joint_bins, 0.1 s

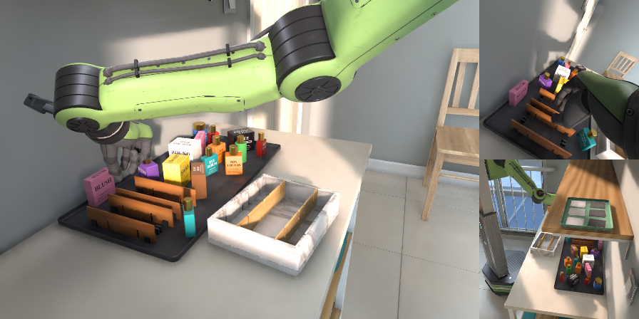R joints 14 48 61 -91 119, 368 -678 910, 10 -26 -96, -68 -72 13, 13, tips 15 33 124, 24 61 125, 7 61 125, -10 41 66. Torso joints 800. Base. Camera 408 -64 1189, -37 -83 -41, -91 41 -1

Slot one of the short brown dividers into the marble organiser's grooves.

128 128 128 128 128 36 128 128 128 128 128 128 128 128 128 128 128 128 128 137 128 121
